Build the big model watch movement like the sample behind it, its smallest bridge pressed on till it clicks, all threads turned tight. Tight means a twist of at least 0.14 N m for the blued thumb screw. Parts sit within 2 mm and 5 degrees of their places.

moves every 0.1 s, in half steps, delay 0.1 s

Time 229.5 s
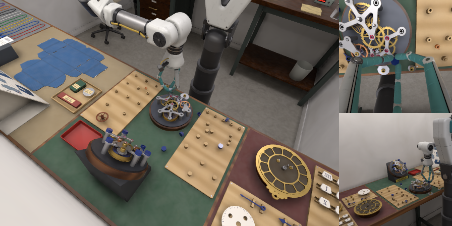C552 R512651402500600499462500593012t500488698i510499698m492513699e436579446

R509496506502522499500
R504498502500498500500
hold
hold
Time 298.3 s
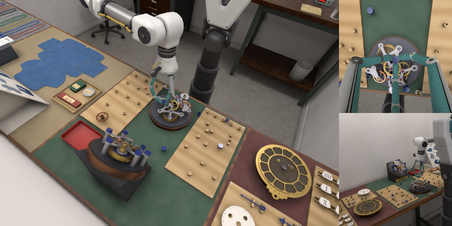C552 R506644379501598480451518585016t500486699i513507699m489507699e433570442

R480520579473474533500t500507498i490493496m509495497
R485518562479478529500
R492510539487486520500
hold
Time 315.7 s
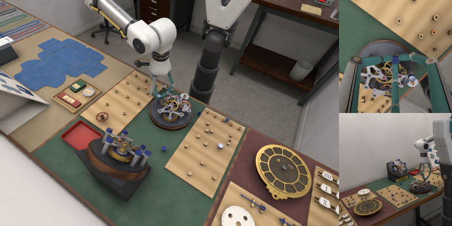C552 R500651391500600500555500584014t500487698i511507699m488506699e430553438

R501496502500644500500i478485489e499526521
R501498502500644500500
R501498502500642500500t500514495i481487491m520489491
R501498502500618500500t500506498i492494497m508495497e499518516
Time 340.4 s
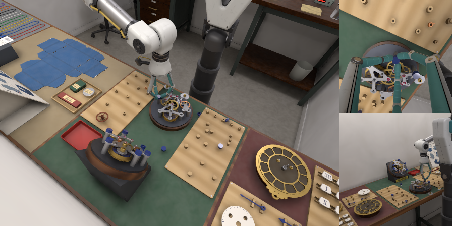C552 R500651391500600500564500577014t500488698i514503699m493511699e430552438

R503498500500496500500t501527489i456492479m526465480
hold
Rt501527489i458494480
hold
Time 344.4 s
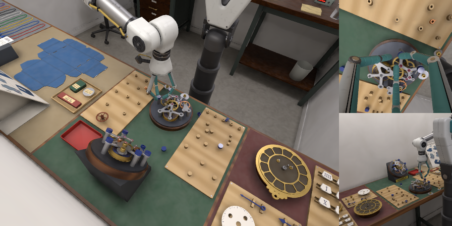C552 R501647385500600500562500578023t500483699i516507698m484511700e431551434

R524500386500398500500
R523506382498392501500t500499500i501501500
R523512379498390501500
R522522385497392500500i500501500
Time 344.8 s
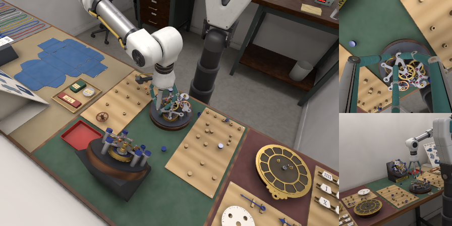C552 R504647368500600501515499599026t500481699i517509699m483510700e438549421

R522530387497394500500
R521536399497402500500
R518538408497410500500
R516534425497422500500
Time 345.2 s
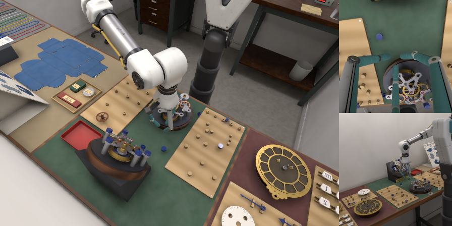C552 R507651350500600501459500591027t500480699i517510699m483510700e447551410

R514530439498436501500
R510520460498456501500
hold
hold
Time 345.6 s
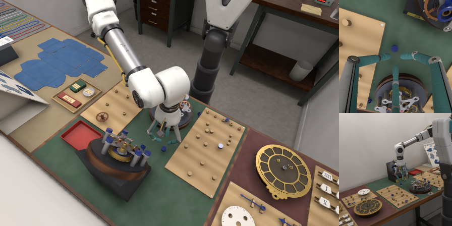C552 R508657339500600500428500570027t500480699i517510699m483510700e454555403

hold
hold
hold
R502502496500488500500
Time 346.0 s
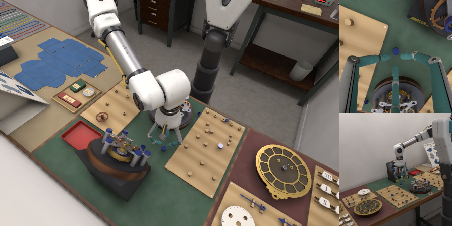C552 R509657338500600500425500566027t500480699i517510699m483510700e455555403

R500506493500474500500
R499512488500464500500
R499514488500458500500
R500514487500458500500
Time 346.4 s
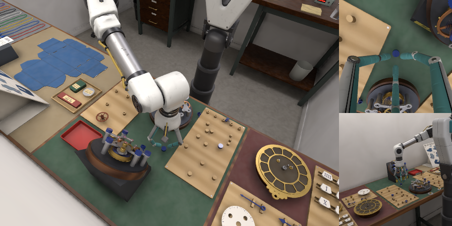C552 R508658337500600500417500556027t500480699i517510699m483510700e455555402

R500514487500458500500
R501518492500470500500
R502522496
R502524499
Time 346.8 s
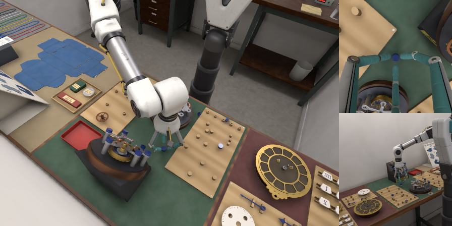C552 R508661335500600500408500538027t500480699i517510699m483510700e457557401

R500520500t500502500i498499500m501499500
R501514502t500504499i496498499m505497499
R501510502t500502500i499499500m501499500
Rt500503499i497498499m504498499
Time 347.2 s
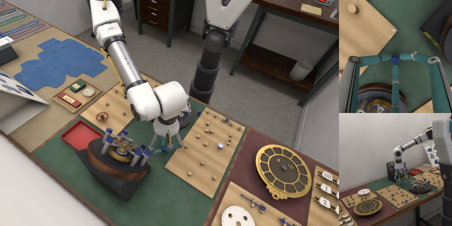C552 R508664335500600500407500537021t500483699i515509699m486509699e458559401

Rt500499501i501500501m499501501
hold
Rt500503501i497499501m503498501
Rt500505500i496498500m505497500
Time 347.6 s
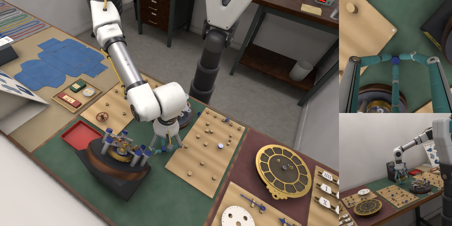C552 R507665335500600500407500537022t500482700i515508700m485509700e458560401

Rt500506500i495497500m505496500
Rt500503499i497498499m504497498
R503498500t500507497i491495496m509494496
Rt500511496i486492494m514491494
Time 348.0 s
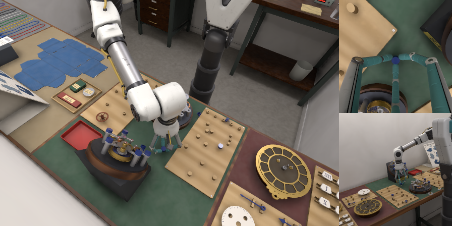C552 R508665335500600500407500537017t500485700i513508700m488508700e458560401

Rt500512496i485492494m515491494
Rt500511496i486492495
hold
hold
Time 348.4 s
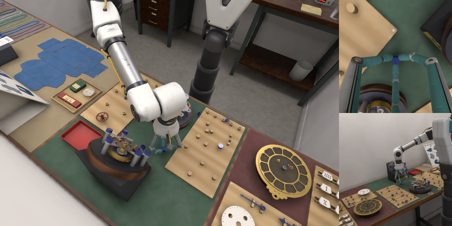C552 R508665335500600500407500537015t500487699i512507699m488508700e458560401

R504486505500494500500
R502474509500488500500
R500462520500470500500
R498458530498452501500
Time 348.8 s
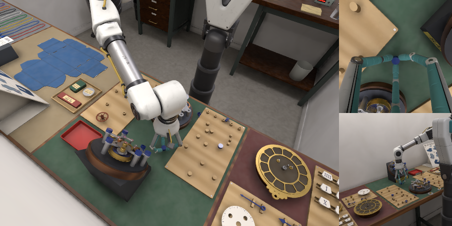C552 R508663335501600500406500534015t500487699i512507699m488508700e457559401

R496452541498432501500
R495450552500418500500e461460528
R493448563501406502500e456458534
R492450572501398502500e455456537
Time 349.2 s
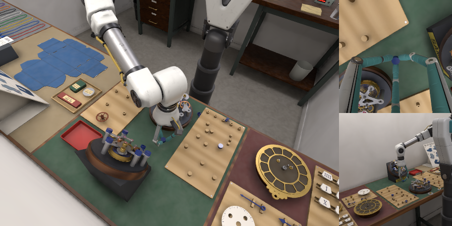C552 R507656342500600500400500498015t500487699i512507699m488508700e452554405

R491458580501394502500e453464544
R490466586503390500500e454464545
R490478589503390500500
R491486587503392500500
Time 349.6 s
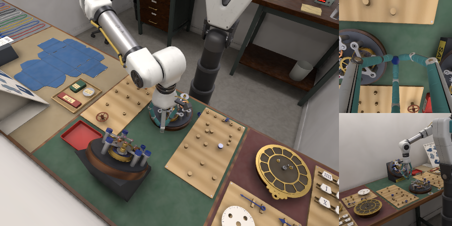C552 R505650354500600500417499444015t500487699i512507699m488508700e445547411

R490492583503400500500
R493496576502408499500
R493498566500420500500
R495498556500434500500
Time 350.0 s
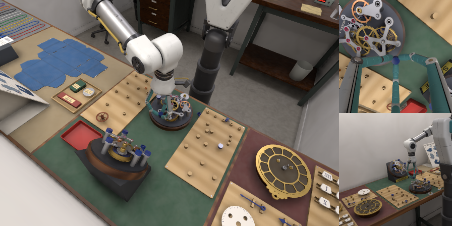C552 R503649367500600500457500410015t500487699i512507699m488508700e440544418

R498498537501456502500
hold
R503498508t500510497i486491494m515490493
hold
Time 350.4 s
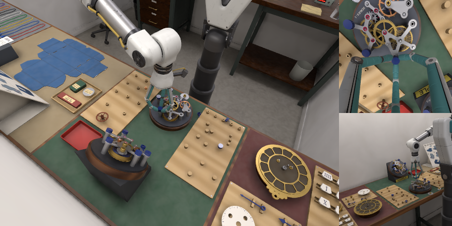C552 R502649372500600500480500402015t500487699i512507699m488508700e437543421

hold
hold
hold
R503498500498500501500
hold
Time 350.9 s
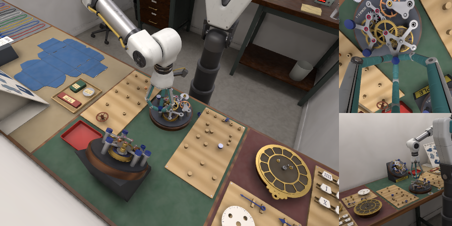C552 R502649373499600500481500402015t500486699i512507699m489507699e437543421

R503502500
R503504500497498500500
R504506502
R502506503
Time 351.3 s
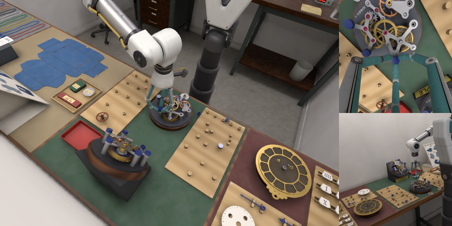C552 R502650372499600499481499402015t500486699i512507699m489507699e437543421

R502506503
R503506500
R503504500
hold
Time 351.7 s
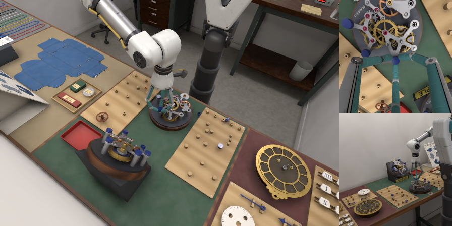C552 R502651373499600499482499402015t500486699i512507699m488507699e437544422

hold
R503500500502508499500t500512496i483491493m517489493
R502500499502522499500t500517494i477488490m524485489
R502500499503560498500t500518493i476487489m525485488
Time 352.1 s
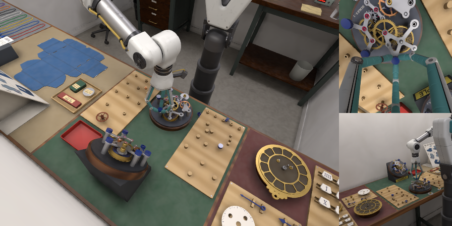C552 R502651372500600499480499402015t500486699i512507699m488507699e437544422

R503500500502600499500e496510508
R503500500502630499500m524484488
R503498500500644500500
R503498500500650500500
